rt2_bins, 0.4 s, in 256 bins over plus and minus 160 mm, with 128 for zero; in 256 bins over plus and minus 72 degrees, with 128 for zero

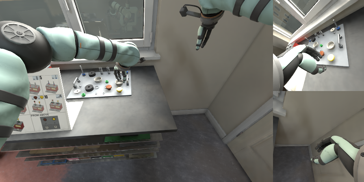R 689 -211 322, 0 0 -100, 79 -61 0, 26, tips 13 20 105, 20 59 106, 5 58 105. L 659 149 146, 0 0 -100, -64 -77 0, 26, tips 12 -20 104, 20 -58 105, 5 -58 105. Base. Head 6 30. Camera 192 10 488, 74 9 -67, 10 -99 -2

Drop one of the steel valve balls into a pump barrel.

0 128 128 128 128 128 128 172 128 128 128 128 128 128 128 128 128 128 128 128 128 128 128 173 128 128 128 128 128 128 128 128 128 209 113 126 128 128
